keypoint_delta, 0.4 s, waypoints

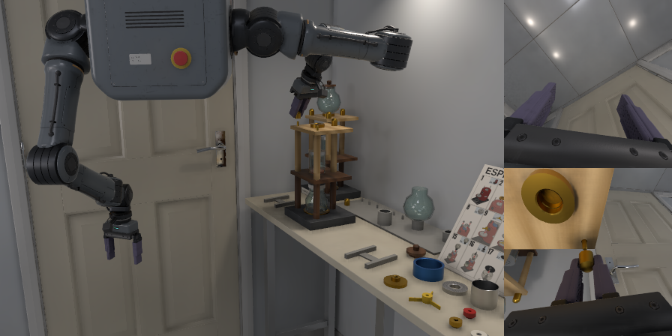R 151 182 1643, -30 87 40, -79 0 -61, 20. L -423 611 1414, 0 100 0, -93 0 37, 94. Base. Camera 1357, 0 22 97, 100 2 0

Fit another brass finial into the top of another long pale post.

R501504500483500488515500513 L500500500 B500500500
